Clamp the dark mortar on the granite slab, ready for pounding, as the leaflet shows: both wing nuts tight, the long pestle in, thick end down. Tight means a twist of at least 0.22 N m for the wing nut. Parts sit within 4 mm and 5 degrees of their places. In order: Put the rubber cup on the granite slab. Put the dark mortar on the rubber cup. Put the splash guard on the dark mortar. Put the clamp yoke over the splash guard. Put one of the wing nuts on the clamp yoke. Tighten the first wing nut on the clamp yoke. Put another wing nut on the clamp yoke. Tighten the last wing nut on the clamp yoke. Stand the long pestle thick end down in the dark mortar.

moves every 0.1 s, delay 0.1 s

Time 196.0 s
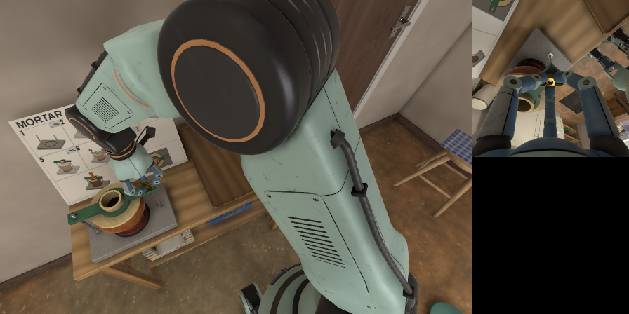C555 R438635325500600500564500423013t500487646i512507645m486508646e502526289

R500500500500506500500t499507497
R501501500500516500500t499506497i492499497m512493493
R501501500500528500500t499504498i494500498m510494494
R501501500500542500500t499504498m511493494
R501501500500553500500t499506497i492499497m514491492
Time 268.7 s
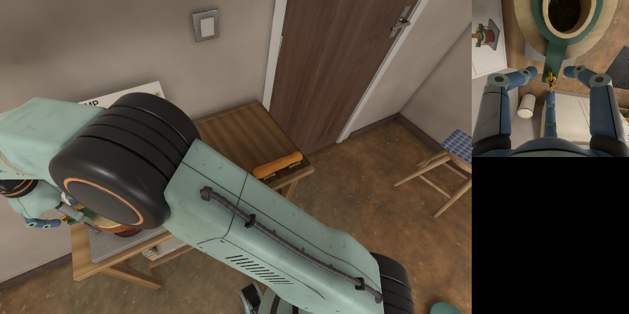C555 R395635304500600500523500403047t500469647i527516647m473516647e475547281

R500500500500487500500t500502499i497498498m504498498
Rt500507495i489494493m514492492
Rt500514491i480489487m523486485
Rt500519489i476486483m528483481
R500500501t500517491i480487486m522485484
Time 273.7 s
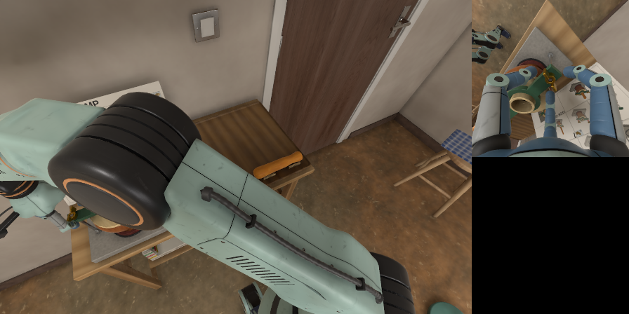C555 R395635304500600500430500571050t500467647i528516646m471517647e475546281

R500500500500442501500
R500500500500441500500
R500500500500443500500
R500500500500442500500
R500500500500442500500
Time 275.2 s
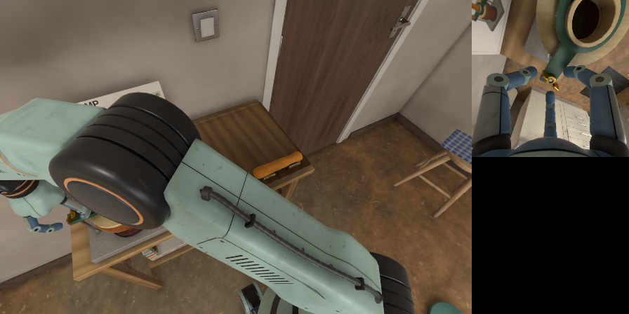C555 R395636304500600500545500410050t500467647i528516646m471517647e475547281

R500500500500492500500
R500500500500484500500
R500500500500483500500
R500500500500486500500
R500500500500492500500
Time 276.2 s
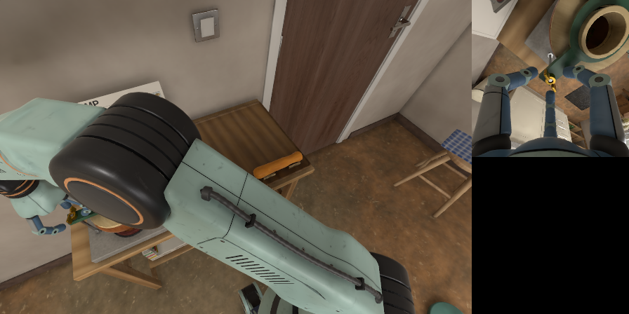C555 R395635304500600500566500425044t500470647i526515646m473515647e475547281

Rt500505500m508496500
Rt500507497i491495496m510495496
Rt500516492i480489489m520489489
Rt500524488i473485482m528484481
Rt500515493i481489488m521490487
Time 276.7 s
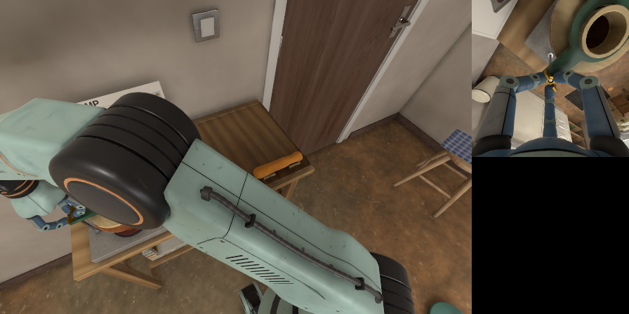C555 R395635304500600500566500425011t500487643i511506643m487505643e475547281

Rt500509496i486492492m514496493
Rt500509495i485492491m514495492
Rt500508496i487493492m513496493
Rt500506497i489494494m511497495
Rt500505498i491495495m509498496
R501502500500501500500t500503498i492496496m508499496
R501502500500511500500i493497496m506500497
R501502500500523499500t500502499i495497497m505501498
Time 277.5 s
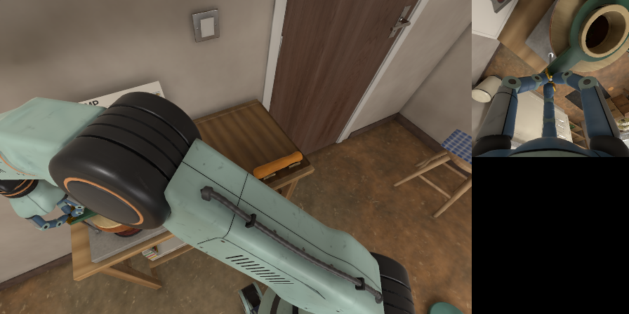C555 R395635304500600500564500423008t500488643i511506643m489503643e475546281

R501502500500535499500t500504499i493497497m506500498
R501502500500544500500t500505499m507499498
R501502500500548500500i492497497
R501502500500549499500
R501503500500548499500t500502499i495498498m504500499
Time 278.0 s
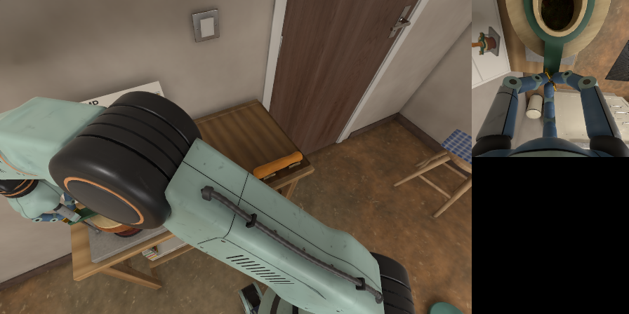C555 R395635304500600500494500400008t500488644i511506644m489503643e475546281

R501503499500547500500t500501500i497499499m501501500
R500503499500545500500t500499501i499501500m499502501
R500503499500540499500t500498501i500502501m497503502
R500503499500532499500t500498501i501503501m496503502
R500503499500523500500t500497501i502502502m496504502
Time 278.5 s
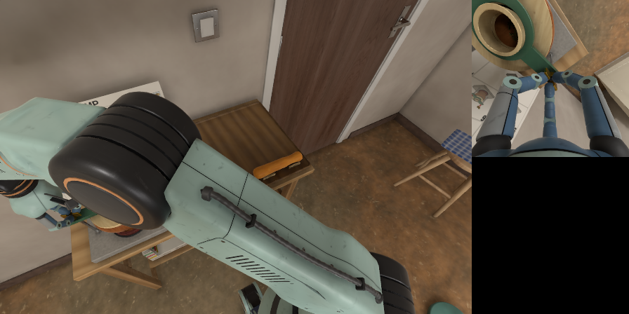C555 R395635304500600500424500435010t500487645i512506644m489505644e475546281

R500503499500512500500i503503502
Ri501503502
R500503499499501500500t500501500i500502501m501500500
Rt500502499i498501500m503499499
R500502499t500503499i497500500m504498499
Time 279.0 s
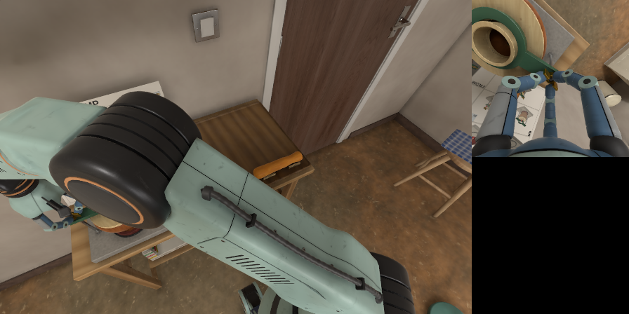C555 R395635304500600500414500448014t500485646i513506644m486508645e475546281

R499502499500502500500i498501500m503499499
R499502499500511500500m502499499
R500502499500522500500t500501500i499502501m501500500
R500502499500533500500i500502501m500501500
R499503499500541500500t500500501
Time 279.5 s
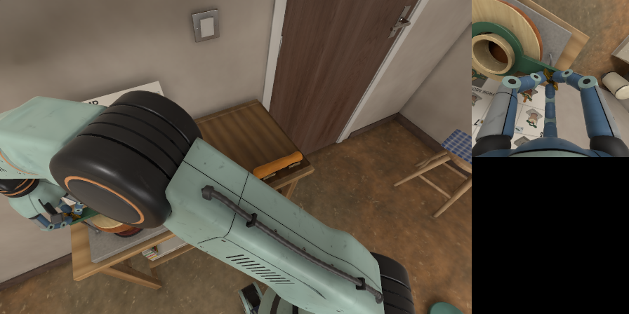C555 R395635304500600500405499469013t500485646i513505645m487507645e475546281

R499503499500542499500i501503501m499501500
R499503499500538499500m499501501
R499503499500529500500t500499500
R499502499500521500500
R499502499500512500500m499501500
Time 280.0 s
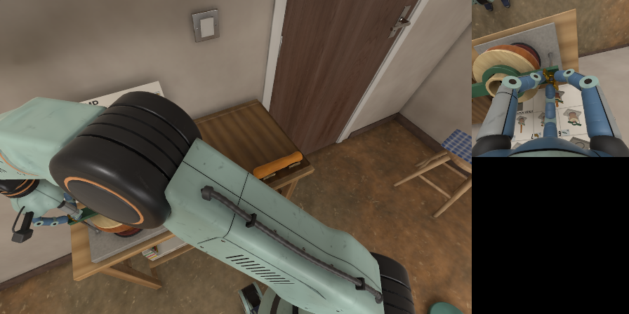C555 R395635304500600500406500534017t500484647i515508646m486508646e475546281

Ri500501501
hold
Ri499500500
R499501498500502500500t500501500m500499500
R499501498500510500500
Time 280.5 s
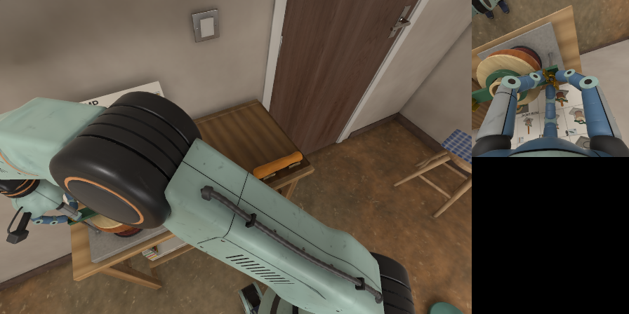C555 R395635304500600500409500541019t500483646i515509647m485509646e475546281

R499501499500519500500
R499501499500528500500
R498501498500534500500
R498501498500535500500
R498501499500532500500
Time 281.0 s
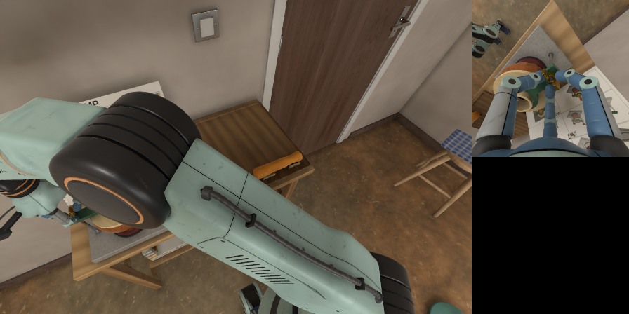C555 R396635304500600500436500577018t500483647i515509647m485508646e475547281

R497501498500526501500
R495501498501519501500m500501500
R494501498501511501500
Ri495499499
hold
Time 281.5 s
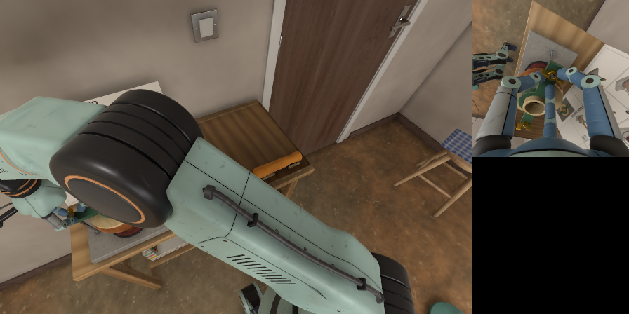C555 R396635304500600500466500594021t500483647i519510648m485509646e475546281

hold
R493501497500490500500t500499500i497499499m499501501
R493501497500480500500t500493500i502502499m494503501
R494501497500481501500t500486500i508505499m488506501
R496501497500487501500t500485500i511506499m488507500
R497500497500493500500t500485501
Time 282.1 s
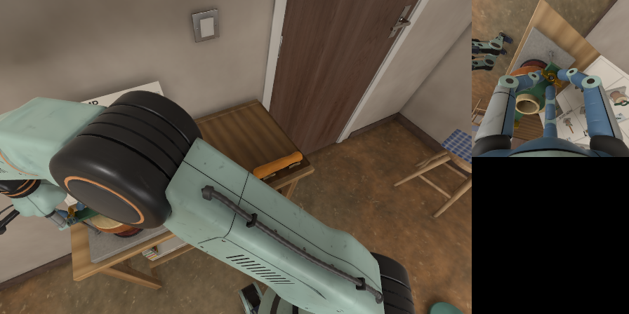C555 R396636304500600500446500584029t500480646i520512647m480512647e475546281

Rt500491500
Rt500498500
Rt500501500
Rt500502500
hold
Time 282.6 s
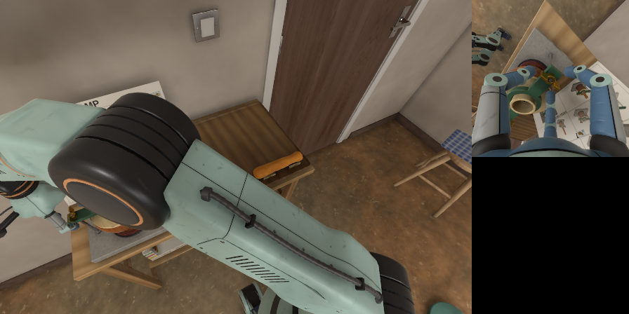C555 R395636303500600500441500580051t500466647i529517646m472517647e475547281

R500499500
R500495500
R501489500500499500500
R503478501500498500500
R507469504500497500500
R521470511500491500500
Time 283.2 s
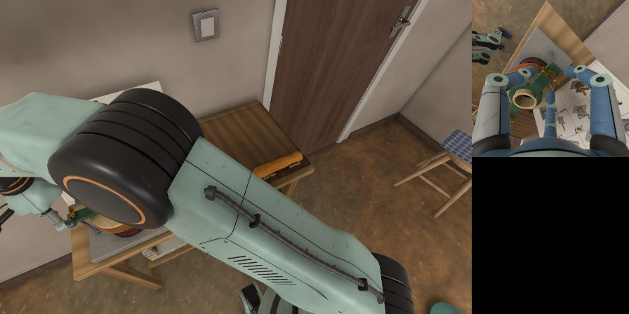C555 R396630304500600500440500580051t500466647i529517646m472517647e476544281

R537477518499485500500
R548485523499482500500
R552490526500480500500
R553493527500480500500
R552498525500481499500
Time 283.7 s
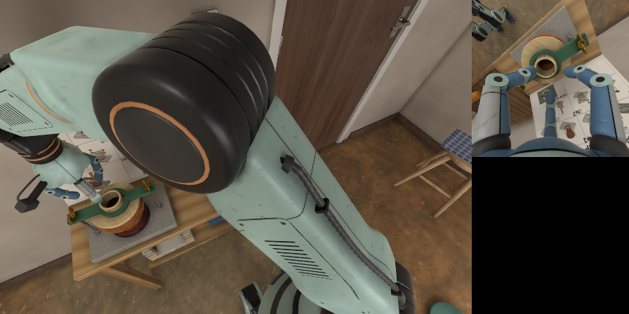C555 R416619314499600500420499560051t500467647i529517646m472517647e493529283

R546510522500484499500
R536522518500488499500
R520531511
R506533503501498499500
R501527500
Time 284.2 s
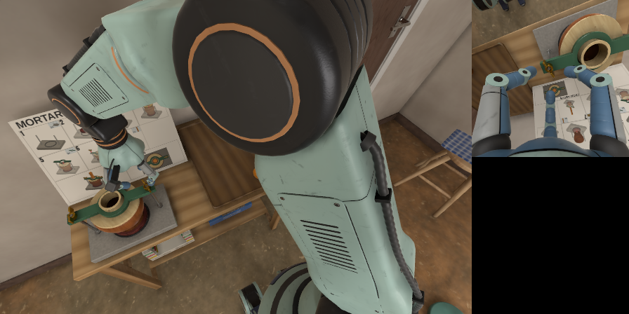C555 R437627324499600499407499538051t500467647i529517646m472517647e504523287

R500516500
R501509500
R500505500t500506500i495497500m505497500
Rt500512500i490494500m510494500
Rt500512500i490494500m510494500
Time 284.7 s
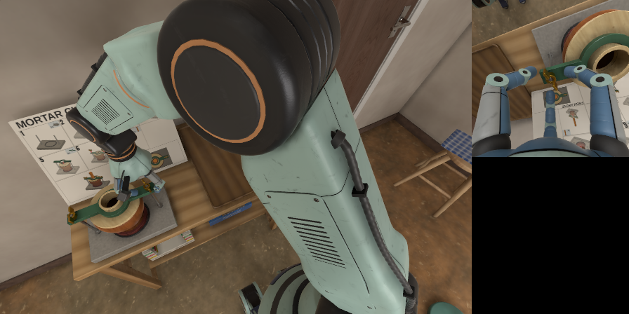C555 R438636324500600500407500537049t500468647i528516646m472516647e501526288

R500500500t500510500i490494500m509494500
Rt500507497i491495496m509494496
Rt500503500i497498500m503498500
Rt500507497i492495496m508495496
Rt500511496i488493494m512493494
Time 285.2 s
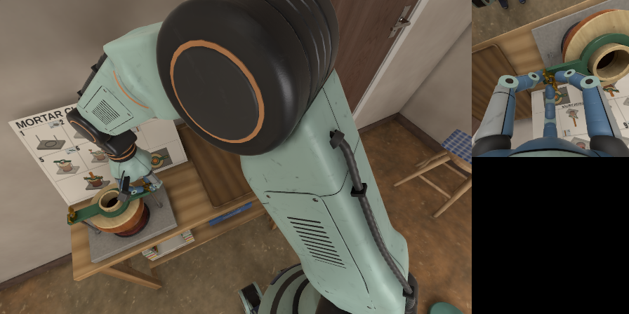C555 R438636324500600500407500537019t500482646i515509645m486508645e501526289

Rt500505498i494496497m506497497
Rt500504498
hold
hold
R500500499500510500500i494497497m505498497
R500500499500520500500t500505498i494496497m506498497
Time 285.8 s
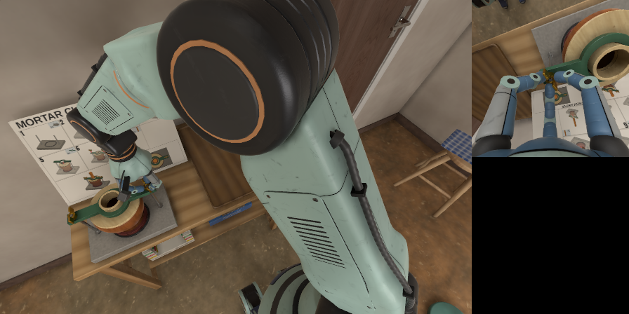C555 R438636324500600500408500539014t500484645i513508645m488506644e501526288

R500500499500526500500i493496497
R499500499500530500500
R499500498500526500500
R498500498500519500500
R497501498500511500500t500504498i491498496m500499500
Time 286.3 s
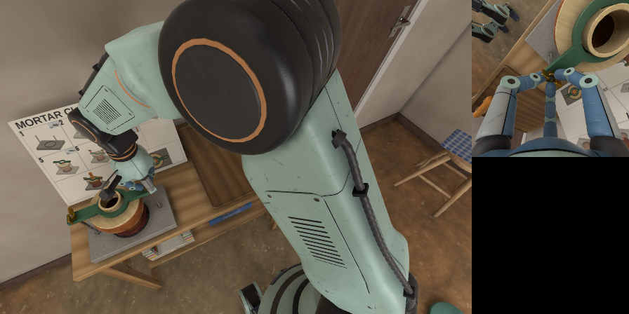C555 R438636324500600500434500575013t500484645i517506646m492505642e501526288

Rm499500501
Rt500503499i492499497
hold
R496500498499502500500
R496500498499507500500
R496501498500511500500t500502499m499501501
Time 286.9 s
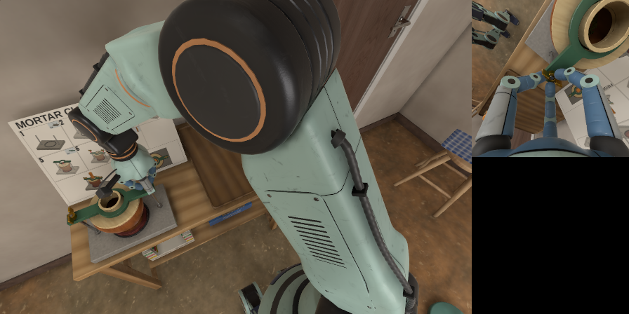C555 R439636324500600500440500580014t500484646i518506646m492505643e501526288

Ri492500498
Ri492500498m498501501
R495500497500502501500
Rt500501499
R495501498500502500500i492500498
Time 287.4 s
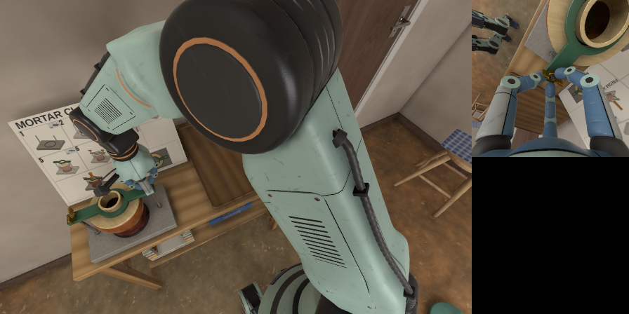C555 R439636324500600500446500584016t500484645i519506646m490506644e501526288

hold
R495500497500499500500
R495500497500490500500t500497500i496502498m496503500
R495500497500482500500t500489501i504506500m488507502
R496500497500482500500t500484502i510509501m483510503
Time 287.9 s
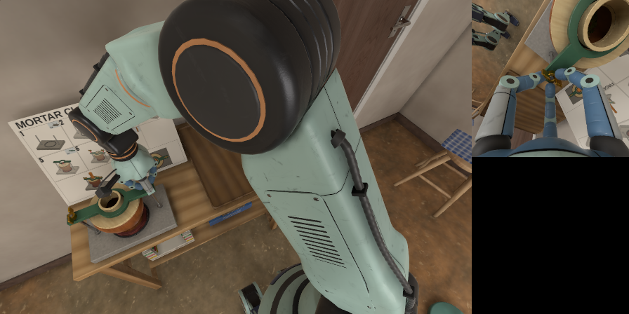C555 R438636324500600500437500578018t500483645i518508646m488507644e501526288

R497500497500486500500t500484502i511508501m486508502
R499500498500492500500t500488501
R500500500t500496500m496502500
hold
Rt500502500
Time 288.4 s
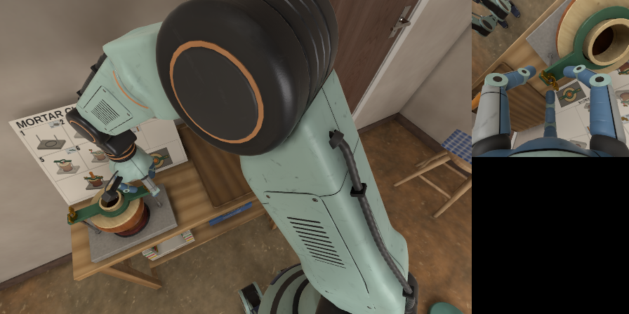C555 R438636324500600500425500566051t500465647i529516646m472516647e501526288

hold
hold
R500494500
R501487501
R504477502501498501500
R510471504502496503500t500496500i503502500m497502500
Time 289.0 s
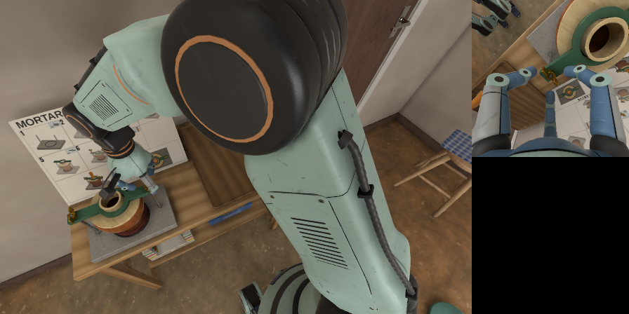C555 R438632324500600500424500566050t500467647i529516646m471516647e503525288

R527478510505491506500
R546491517508486508500m497502500
R555501521511484509500
R557506522514484508500
R558508522516485505500
